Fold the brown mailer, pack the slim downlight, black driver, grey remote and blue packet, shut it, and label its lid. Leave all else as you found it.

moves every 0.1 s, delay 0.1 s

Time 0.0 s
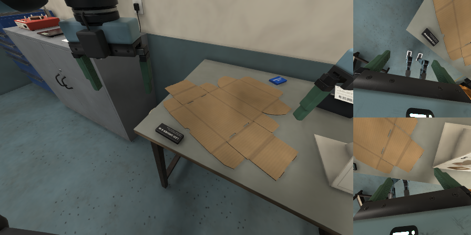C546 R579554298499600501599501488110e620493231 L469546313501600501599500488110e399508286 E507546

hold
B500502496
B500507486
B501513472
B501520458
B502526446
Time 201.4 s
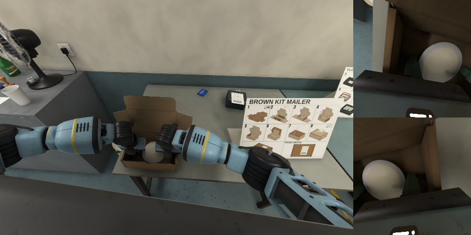C547 R491657330498598521600503492000e561594286 L452655334505598520600497492000e384576292 E508547

R501482500 L499482500
R502466500e508486509 L498466500
R504458497e510482510 L496458498
R505459494 L495459495
R505459492 L494459493
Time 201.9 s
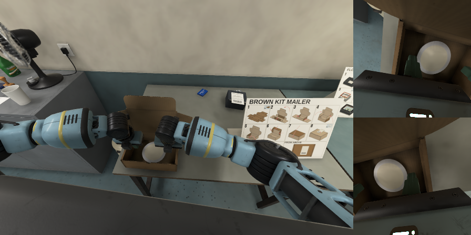C547 R492640329498598521600504492000e565588289 L451639333505598521600497492000e379569291 E508547

R505462491 L494463491
R503476494 L496476494
hold
hold
hold
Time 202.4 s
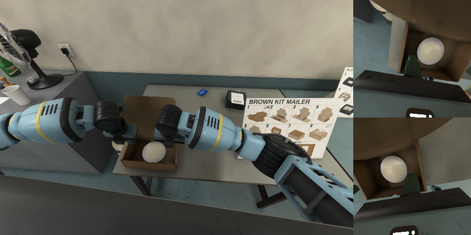C547 R493630327498598521600504492000e567585291 L449628331505598520600497492000e376564289 E508547

hold
R500500499
R514498496 L486500500500498500540
R538496492 L461499501501496500540
R556493488500501499500e554499491 L443498500501495500540e468484462
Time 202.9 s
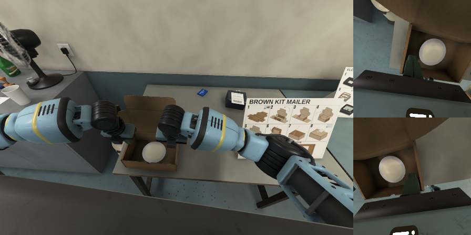C547 R501629325498598521600504492000e574586289 L441628331504598521600497495015e372563283 E508547

R561492486e557496487 L438498499501495501540e469482459
R562492487499501499500e556495482 L438498500501495501535
R562493487498501499500e555494477 L438500503501495501500
R562493486498501499500e554492473 L439503509501494501500
R562493487499501499500e552489469 L442506517501494501500
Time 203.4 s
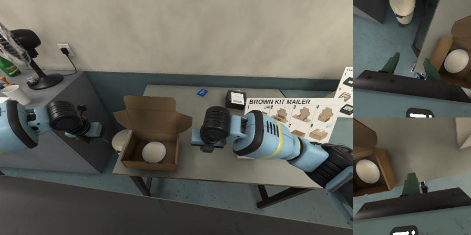C547 R533624318500598520599502490000e604583279 L408628333501597523600498504064e359555263 E508547

R562493487499501499500e550487465 L447510526501495501500
R562493487499501499500e547485462 L452514535501495501500
R562494487498501499500e544483459 L457517541501494502500
R561493487499501499500e540480456 L460518544502494502500
R561492487499501499500 L470513535502496501500
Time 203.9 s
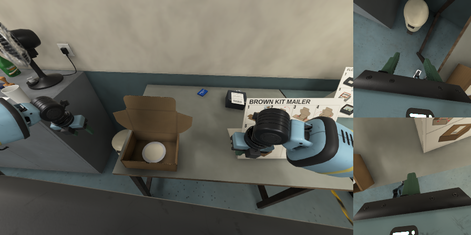C547 R567620311501598519599501488000e629574257 L382635351497597525599500515064e361557268 E508547

R561492486499502499500 L485507516
R547494489 L497501504
R523497494
hold
hold
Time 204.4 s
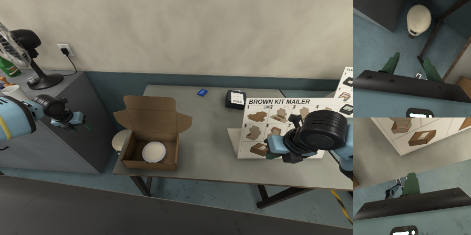C547 R586618306502598518599500487000e638567242 L379637356496597526599500516064e363559271 E508547

hold
hold
hold
L501499500
hold
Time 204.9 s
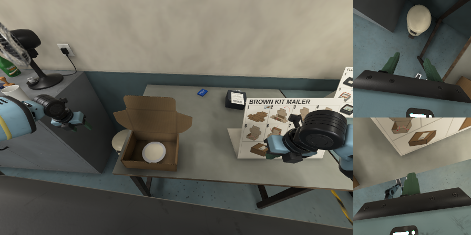C547 R586618306502598518599500487000e638567242 L379637356496597526599500516064e363559271 E508547

hold
hold
B502500496
B508501484
B516502468
R501501503499500500500 B525502453
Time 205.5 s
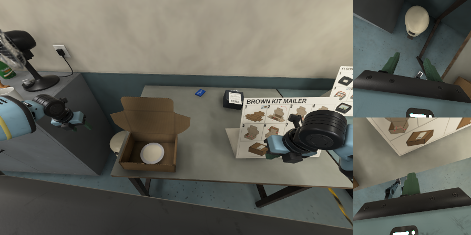C547 R586618307502598518599500486000e638567243 L379636356496596526599500516064e363559272 E508547

B531502442
B534503434
B535503431
R500500499 B535502433
B531502440
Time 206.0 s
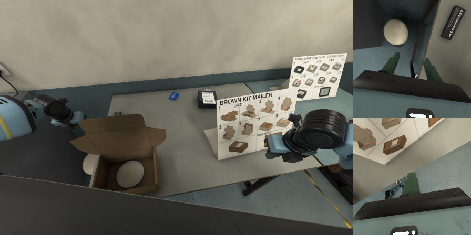C547 R586618307502598517599500487000e639567242 L379637356496597526599500516064e363559271 E508547

B526502450
B518502464
B510501480
hold
hold
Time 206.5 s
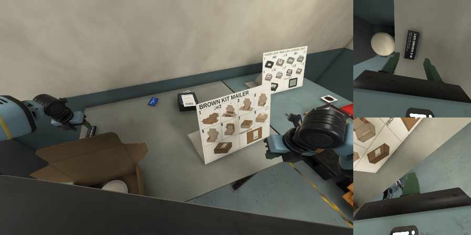C547 R586618306502599517599500487000e638567242 L379637355496597525599500516064e363559270 E508547

hold
hold
hold
hold
hold
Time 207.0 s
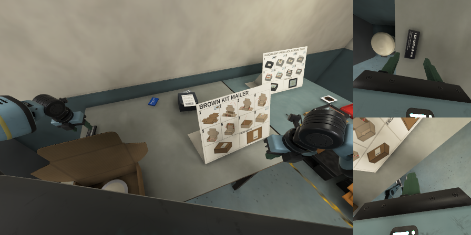C547 R586618307502598517599500487000e638567242 L379636356496597526599500516064e363559271 E508547

hold
L499514505500499500500
L497528511500498500500
L497535513500497500500
L497532512500497500500
L498523507
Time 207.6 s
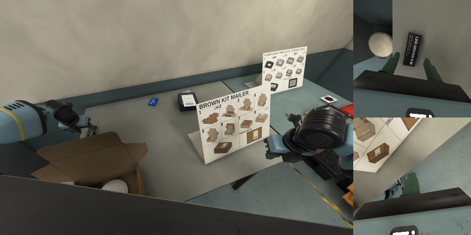C547 R586618306502599517599500487000e638567242 L378650360495597525598500520064e368565277 E508547

L499514502
L500510500
L500510500
L500506500
L500502500
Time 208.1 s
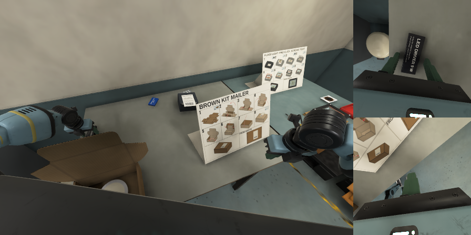C547 R586618307502598517599500487000e638567242 L377655361495597525598500520064e370568279 E508547

hold
L500500500500500500464
hold
hold
hold
hold
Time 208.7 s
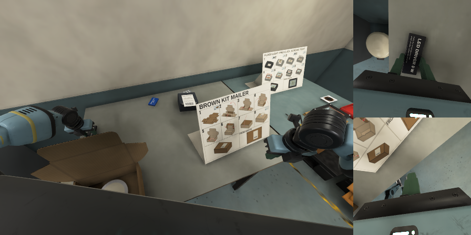C547 R586618307502598517599500487000e638567242 L377655361495597525598500520039e370568279 E508547

hold
L500499500
L500494500
L500485499
L502468496
L503452491
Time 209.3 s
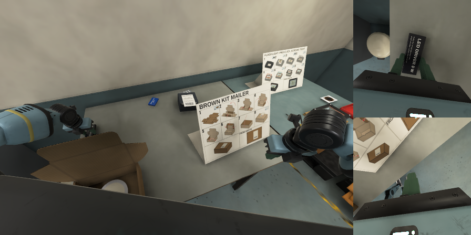C547 R586618306502599517599500487000e638567242 L378649360495597525598500520039e367565277 E508547

L503444489
L503447489
L502467493
L501489498
Le500496501
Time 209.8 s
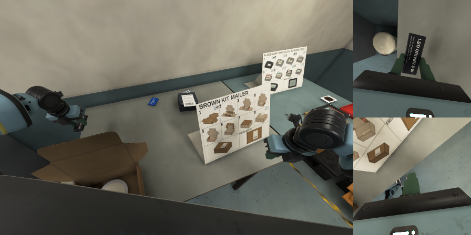C547 R586618307502598517599500486000e638567242 L379628356495597525598500520039e362557270 E508547

hold
L500499500
hold
hold
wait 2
L499501500
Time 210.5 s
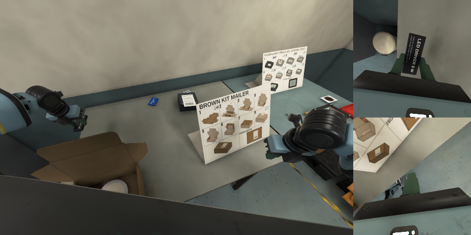C547 R586618306502598517599500487000e638567242 L379628356495597525598500520039e362556270 E508547

hold
hold
hold
B498500504
B493499516
B485498532
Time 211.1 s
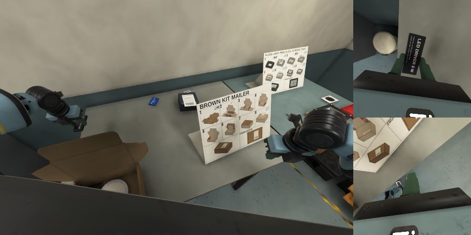C547 R586618306502599517599500487000e638567241 L379628356495597525598500520039e362556269 E508547

B477498547
B471497558
B468496566
B468495569
B469495567
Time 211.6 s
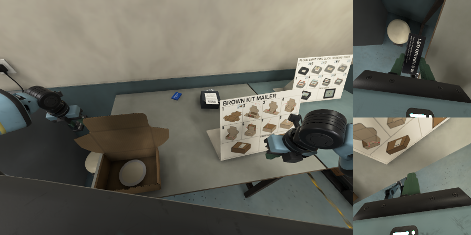C547 R586618306502599517599500487000e639567242 L379628356495597525598500520039e362556270 E508547

B472496561
B476497550
B483498536
B491499520
hold
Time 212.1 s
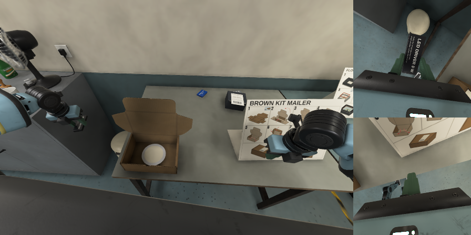C547 R586618307502598517599500486000e639567243 L379628356495597526598499520039e362556271 E508547

hold
hold
hold
hold
hold
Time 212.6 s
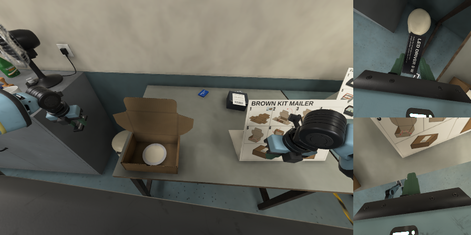C547 R586618306502598517599500487000e638567242 L379628356495597525598500520039e362556270 E508547

hold
hold
L520499482500503500500
L541498464500505500500
L550498456500506500500
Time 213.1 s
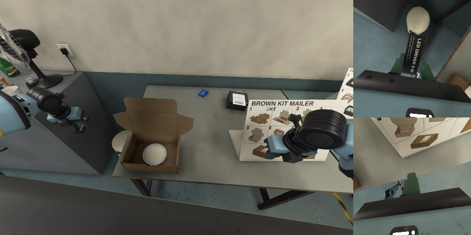C547 R586618306502599517599500487000e638567242 L387628349496597526599500516039e360555266 E508547

L550498457500506500500
L551499459499506500500
L553498462499506500500
L558499472500507499500
L562499483500507499500e515510530
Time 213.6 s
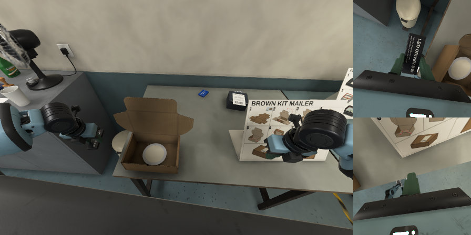C547 R586618306502598517599500487000e638567242 L415627329499596526600500505039e360556265 E508547

L564499493499506500500e522511542
L565499498500506500500e531513548
L566500500500506500500
L565501500500506500500
L560510501
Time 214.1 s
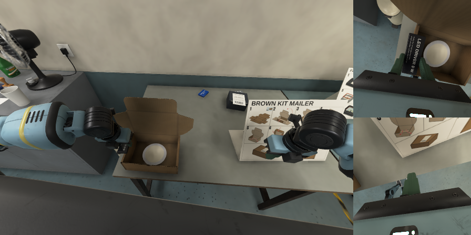C547 R586618306502598517599500486000e638567242 L450627327501597526600500494039e377564289 E508547

L551524503
L532543505e531523517
L513553506e518523505
L502541504501501499500
L498523501
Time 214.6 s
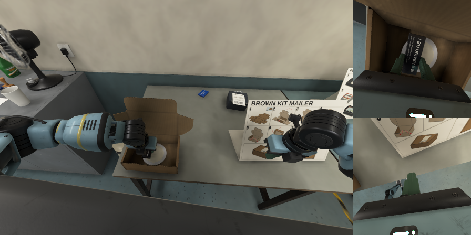C547 R586618306502599517599500487000e638567242 L466647329502597525600500493039e392576298 E508547

L498511501
L499511500
L499507500
hold
hold
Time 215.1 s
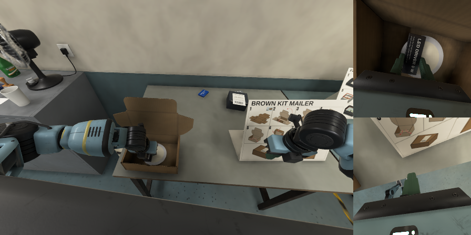C547 R586618306502598517599500487000e638567242 L465651329502597526600500492039e392578297 E508547

hold
L500500500500500500513
hold
hold
hold
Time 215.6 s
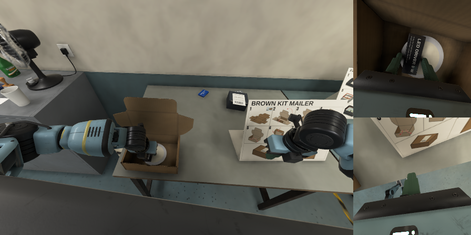C547 R586618306502598517599500487000e638567242 L465651329502597526600500492052e392578297 E508547

L500496499
L500472496
L498446493499501500500e489474503
L489434493e482466499
L477437494499501501510e475466491
L463445497e466468479
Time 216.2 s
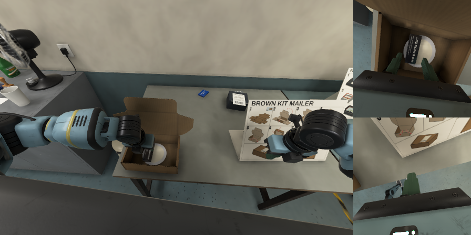C547 R586618306502598517599500487000e638567242 L462629326503597526600500491052e384565296 E508547

L453452500499501500500e461470468
L447455502499501500500e460472461
L446456503
L447455505499501500500
L450452507500502500500
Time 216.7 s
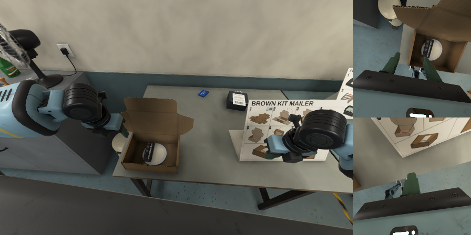C547 R586618306502599517599500487000e638567242 L436604326503597525599500489062e365551276 E508547

L452450508
L454449509499501501500
L456449511
L459452510499501500500
L474470506
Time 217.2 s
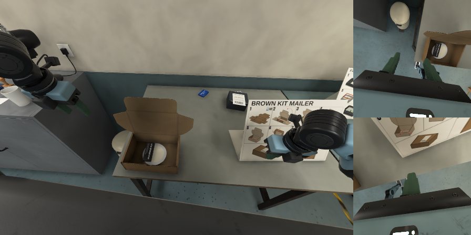C547 R586618306502598517599500487000e638567242 L411577331503597524599500487062e359545264 E508547

L491490502
hold
hold
hold
L500500500
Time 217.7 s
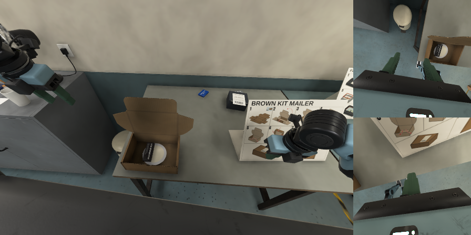C547 R586618306502598517599500487000e638567242 L407571332504597524599500486062e359545263 E508547

B501500498
B504498492
B507496484
B511494475
B515492467
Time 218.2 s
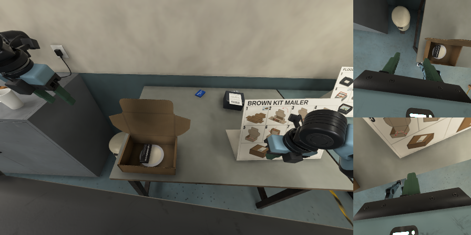C547 R586618306502598517599500486000e639567242 L407571332504597524599500486062e359545264 E508547

B519490459
B522488451
B524486444
B527484438
B529483433
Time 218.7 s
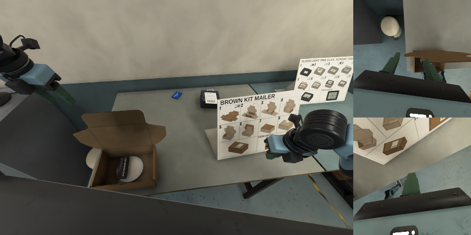C547 R586618306502598517599500486000e639567242 L407572332504597524599500486062e359545264 E508547

B531482428
B533480424
B534479420
B535479418
B536479417
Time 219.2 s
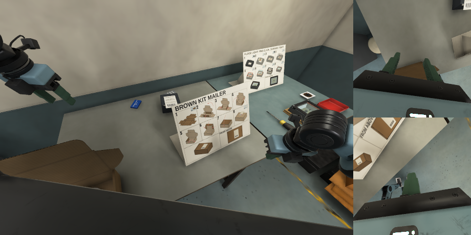C547 R586618306502598517599500486000e638567242 L407572332504597523599500486062e359545263 E508547

B536478417
B536478417
B535479419
B534480421
B533480424
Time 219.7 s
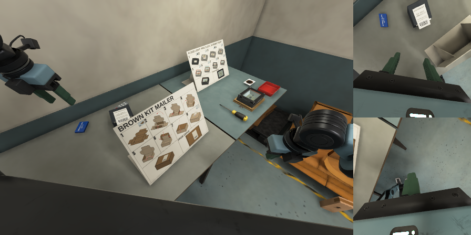C547 R586618306502598517599500487000e638567242 L407572332504597523599500486062e359545263 E508547

B531481428
B529483433
B526485439
B524487445
B521488452
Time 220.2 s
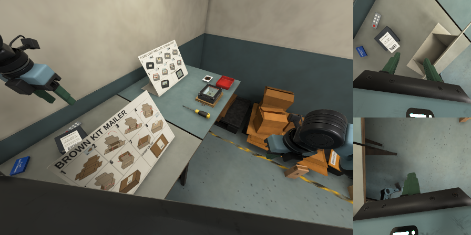C547 R586618306502598517599500487000e638567242 L407571332503597523599500486062e359545263 E508547

B518490459
B514492467
B511494475
B507496484
hold
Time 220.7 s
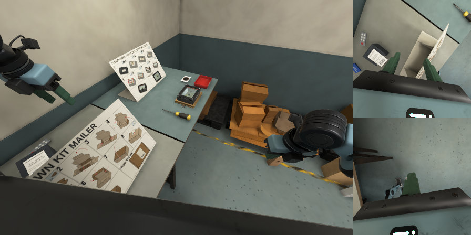C547 R586618306502598517599500487000e638567242 L407571332503597523599500486062e359545263 E508547

hold
hold
hold
hold
L476507500
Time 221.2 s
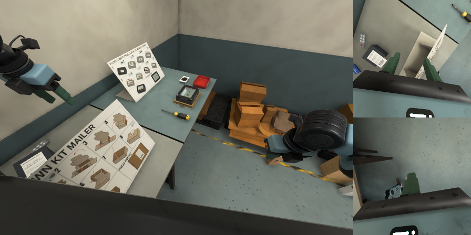C547 R586618306502598517599500486000e638567242 L407571332504597524599500486062e359545263 E508547

L450515499500501500500
L438518498
L439518498501501500500
L441518499501502500500
L442519499
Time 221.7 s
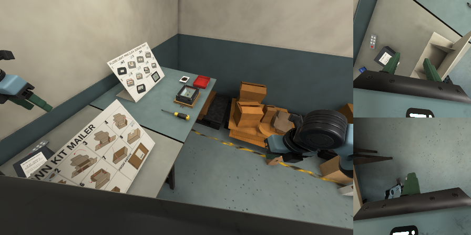C547 R586618306502598517599500487000e638567242 L377580332504597524599499484062e354546247 E508547

L443522499
L444527499500501500500
L448532500
L451537500501501501500
L454541500501501501500
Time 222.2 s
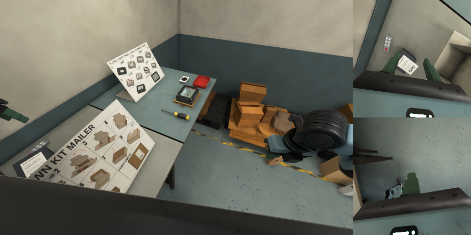C547 R586618306502598517599500487000e638567242 L348596331505597524598499482062e353546242 E508547

L456543500
L458545501501501500500
L460547502
L465550502500501501500
L470553501500502501500
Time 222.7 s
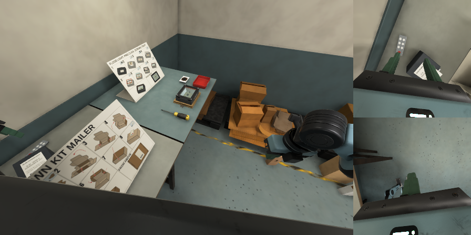C547 R586618306502598517599500487000e638567242 L326620332506597525598499480062e355550250 E508547

L477556500
L483555500501501501500e511520530
L492536501
L498511502
hold
